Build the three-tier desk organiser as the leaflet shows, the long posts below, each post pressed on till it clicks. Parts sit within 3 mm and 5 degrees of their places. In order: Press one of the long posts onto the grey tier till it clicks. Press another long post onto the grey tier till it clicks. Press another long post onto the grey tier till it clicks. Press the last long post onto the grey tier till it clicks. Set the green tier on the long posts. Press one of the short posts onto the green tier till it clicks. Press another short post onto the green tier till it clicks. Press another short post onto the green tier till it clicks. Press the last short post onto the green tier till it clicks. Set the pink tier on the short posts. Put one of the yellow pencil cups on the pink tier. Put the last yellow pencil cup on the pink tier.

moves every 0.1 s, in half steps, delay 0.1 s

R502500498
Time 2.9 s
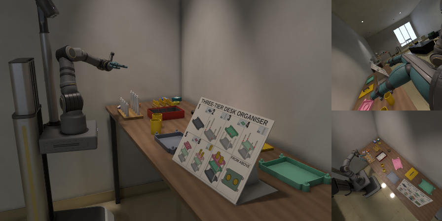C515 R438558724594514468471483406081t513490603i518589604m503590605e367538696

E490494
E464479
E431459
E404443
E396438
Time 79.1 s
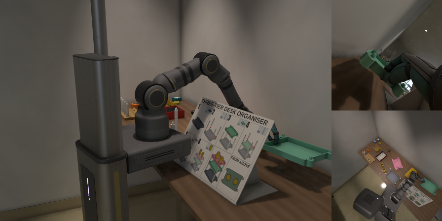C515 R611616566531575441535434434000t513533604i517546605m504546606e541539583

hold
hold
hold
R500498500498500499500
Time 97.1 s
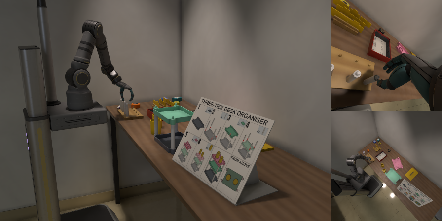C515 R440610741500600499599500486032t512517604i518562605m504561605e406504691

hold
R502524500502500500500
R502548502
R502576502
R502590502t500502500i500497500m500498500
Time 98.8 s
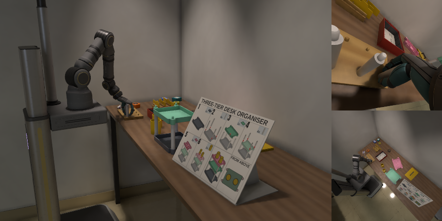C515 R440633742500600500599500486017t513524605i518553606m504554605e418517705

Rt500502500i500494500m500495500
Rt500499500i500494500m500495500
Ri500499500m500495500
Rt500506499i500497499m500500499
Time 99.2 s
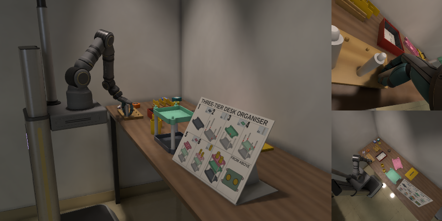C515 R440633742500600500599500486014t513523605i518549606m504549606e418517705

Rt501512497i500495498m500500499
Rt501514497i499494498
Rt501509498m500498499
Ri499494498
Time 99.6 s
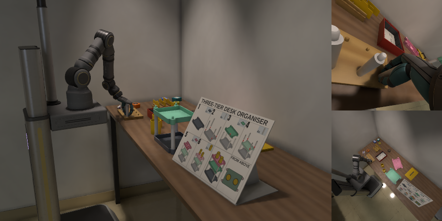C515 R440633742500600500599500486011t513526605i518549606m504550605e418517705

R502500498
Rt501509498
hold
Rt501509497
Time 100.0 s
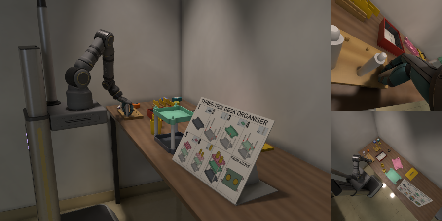C515 R440633742500600500599500486012t513526605i518549606m503550605e418517705

Rt501510497
Ri500493497
R502488498m500497499
R502470498
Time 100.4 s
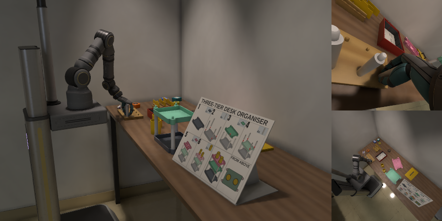C515 R440633742500600500599500486011t513526605i518549605m503550605e418517705

R507446497
R516426493502500498500t501511497
R538416481505502497500
R570418465507506493500
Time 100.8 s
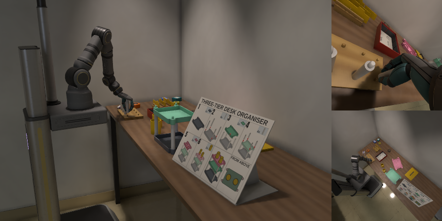C515 R442623741501600501599500486011t513526604i518549605m503550605e414511698

R598424448510508490500i499493498
R615432437511510486500
R622438431514510482500
R623442425513512478500
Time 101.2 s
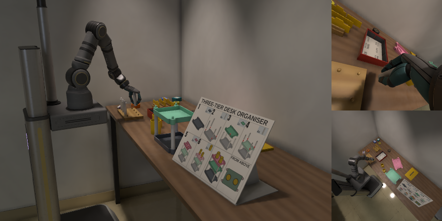C515 R458612733507599507598494481011t513526604i518549606m503550605e410505688

R622444421513514474500
R619446416514516470500
R616448411513516466500
R609452406511516466500
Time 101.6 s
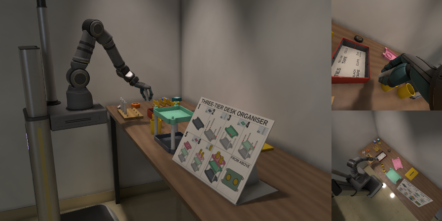C515 R478603720523597513594482472011t513526604i518549606m503550605e409503682

R604454399507516465500
R599456392505514466500
R596460387500512471500
R591462382494510478500
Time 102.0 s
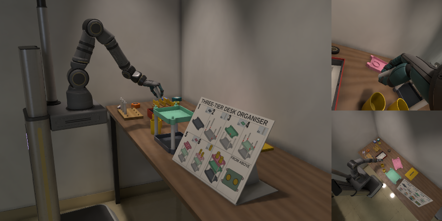C515 R495596704541590514587466464011t513526604i518549606m503550605e410502678

R588466377490510488500
R585466374486508497500
R580470369486508507500
R576472366487508516500
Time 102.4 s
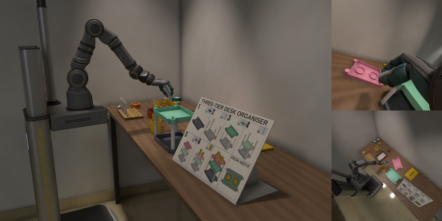C515 R508591684544589506584461463011t513526604i518549606m503550605e412503675

R567476369487508522500
R557482381491508525500
R548484393493506525500e528512493
R542488402495506524500e531516486
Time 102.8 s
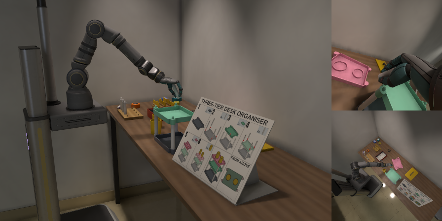C515 R517588664532595499587470461011t513526604i518549606m503550605e416504673

R542488404498506522500e532516462
R539490406498506522500
R539492400501506525500
R540492384503506527500
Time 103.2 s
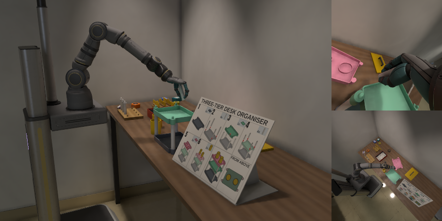C515 R523586649521598497588480458011t513526604i518549606m503550605e422507665

R543494368505506527500
R544496354505504526500
R542502353504504521500e544580395
R539506357505504517500e541592398
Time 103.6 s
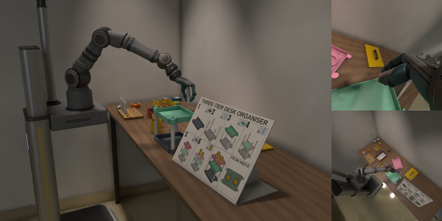C515 R530586628506600499589494455011t513526604i518549606m503550605e429516648

R533514378504504513500e537590420
R522522411
R511526447501502504500
R505518476
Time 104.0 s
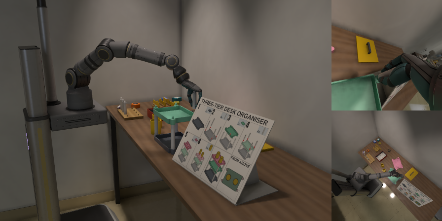C515 R534589612500600501588500453011t513526604i518549606m503550605e434529638

hold
hold
hold
hold
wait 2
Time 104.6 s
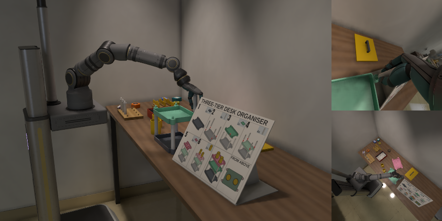C515 R534590611500600500588500453011t513526604i518549606m503550605e434530637

hold
hold
R500500502
hold
hold
R500500502
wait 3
R502510500
R504522501
R504530501498500500500
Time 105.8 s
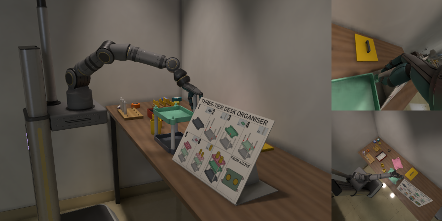C515 R534592611500600500588500453011t513526604i518549606m503550605e434530637

R502532500
R502532500
R500534500
R500534500
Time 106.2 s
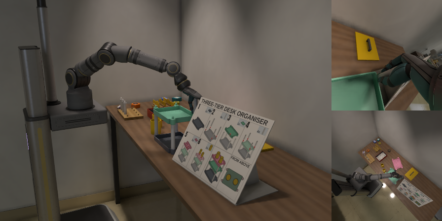C515 R535596611501600500588499453010t513526604i518548605m503550605e435532637

R500536500
R500536500
R500532502
R500518502
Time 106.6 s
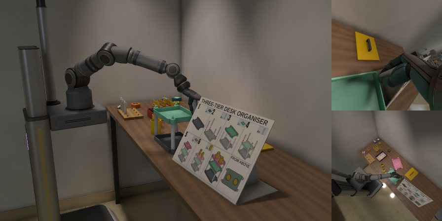C515 R534597611501600500588499453010t513526604i518547605m503549605e436532637

R500506502
R500498500
R500492500
R500492500
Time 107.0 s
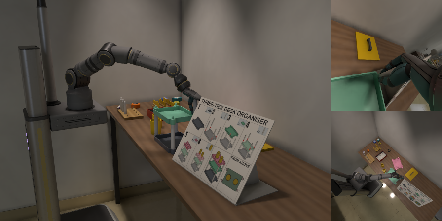C515 R534596611500600500588500453010t513526604i518548605m503549605e435532637

hold
hold
hold
hold
hold
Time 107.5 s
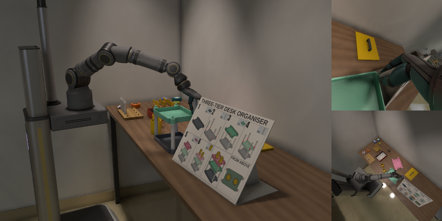C515 R534596611500600500588500453011t513526605i518548605m503550605e435532637

hold
R500500500t501506499i500497499m500499500
R500502500t500501500i500499500m500499500
Rt500499500i500501500m500501500
R500498502t500501500i499500500m500500499
R500470502t500500499i500501500m500501500
R500436502t500499500i500501500m500502500
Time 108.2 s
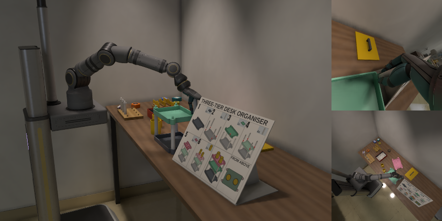C515 R534595611500600500588500453013t513524605i518549606m503550605e435531637

R502396500t500493499i500510499m500509500
R500374502t500489499i500514499m500512499
R498384512t500493500i500511500m500509500
R494406527500498498500t500498500i500505500
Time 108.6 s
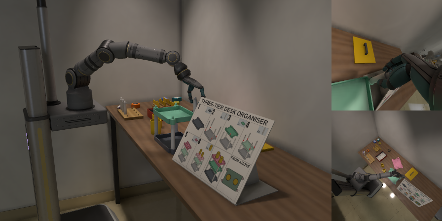C515 R534578611500600500588500453033t512516604i518561605m503561605e433528638

R489442563499498494500
R482472598496496489500
R474496629496494487500
R467512644495492483500
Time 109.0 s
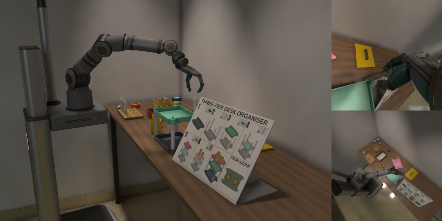C515 R532571623505600498589495454033t513517604i518562605m503562605e428519643

R464520650498492481500
R461524651498490477500
R457526651499488475500
R455526650500486471500
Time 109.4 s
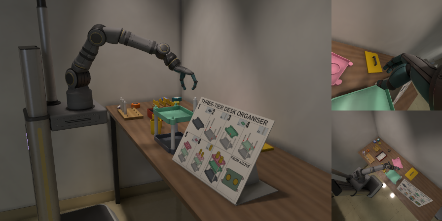C515 R527574647517598497590483459033t513517604i518562605m503562605e420508654

R450528647502486470500
R446528646504484468500
R442530643506482469500
R439530643508480469500
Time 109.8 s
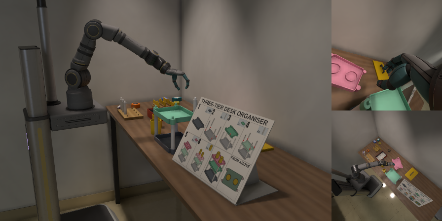C515 R520579670533594499589468466033t513517604i518562605m503562605e413503665

R433530639509478473500
R430530637511476478500
R424528632509476486500
R419530628507474493500
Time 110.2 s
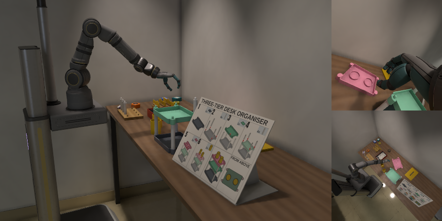C515 R509583692545589508587458475033t513517604i518562605m503562605e410502669

R414528623505474503500
R408530620502474511500
R405528616498474518500
R404530613495474525500
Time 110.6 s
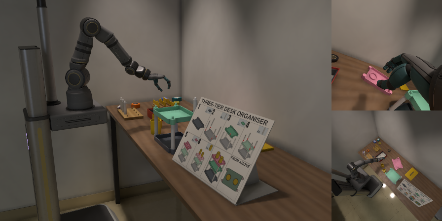C515 R495588711541590515591461487033t513517604i518562605m503562605e407501673

R399530608492474529500
R395530605489474533500
R390532600487476532500
R387532595485478532500
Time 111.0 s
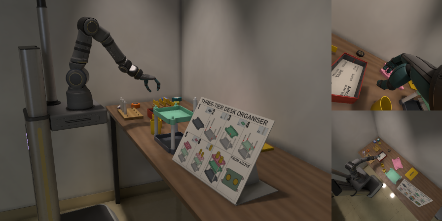C515 R478593728524596515597476502033t513517604i518562605m503562605e404500676

R382534590484480527500e511506516
R379536586485482525500
R375536581485484522500
R374538577486486520500
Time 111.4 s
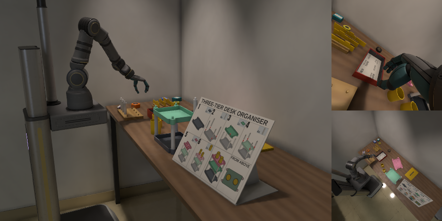C515 R458599742509599508599490513033t513517604i518562605m503562605e406502679

R373542572487488516500
R381546566487490514500
R407548548
R438544532493496507500
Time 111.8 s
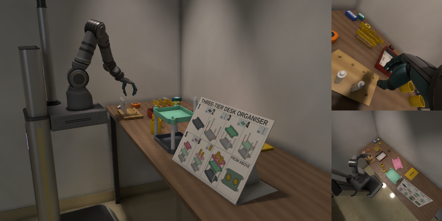C515 R439606753501600501598499519033t513517604i518562605m503562605e413506687

R468532516
hold
R496506501500498500500
hold
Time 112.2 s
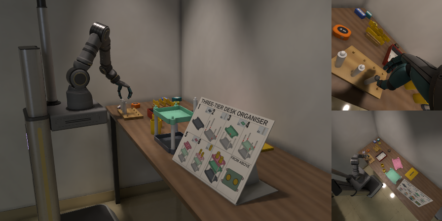C515 R435610755500600499598500520033t513517604i518562605m503562605e416508691

hold
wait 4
R505498497
hold
hold
